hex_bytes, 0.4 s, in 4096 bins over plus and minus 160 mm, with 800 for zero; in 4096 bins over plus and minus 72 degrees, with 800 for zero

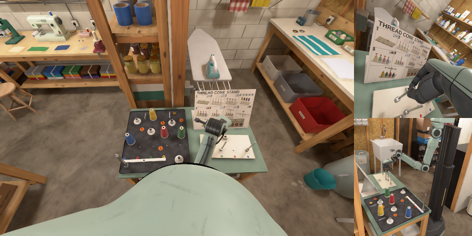R 238 724 430, 4 100 6, 67 -7 74, 0, tips 19 45 149, 22 67 150, 8 54 76, -14 51 68. Base. Head 12 54. Camera 1747, 0 81 58, 100 0 0

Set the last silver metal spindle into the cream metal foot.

3D49EA83B7FF7F8858FFA800800800800800800800800800800800800800800800800800
